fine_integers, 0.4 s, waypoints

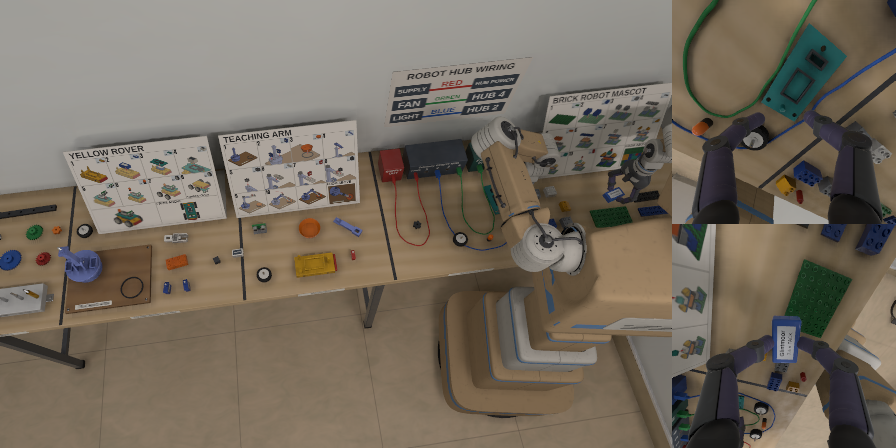R 364 -140 124, 0 0 -100, -90 -44 0, 25, tips 0 -19 145, 0 22 146. L 354 179 48, 1 0 -100, 79 -61 1, 46, tips 0 32 146, 0 -31 147. Base. Camera -394 729 1437, 42 1 -91, 4 -100 1
36377,-14012,12439,-26640,16637,0,2461,0,-1897,14487,0,2225,14588,35444,17933,4798,28164,13843,89,4559,0,3161,14615,0,-3058,14666,0,0,0

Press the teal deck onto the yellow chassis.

36389,-14022,12447,-26641,16640,-1,1008,0,1418,12680,0,-2870,11088,36295,18258,5624,21461,22914,78,4976,0,3395,14595,0,-3251,14640,7,-10,-1
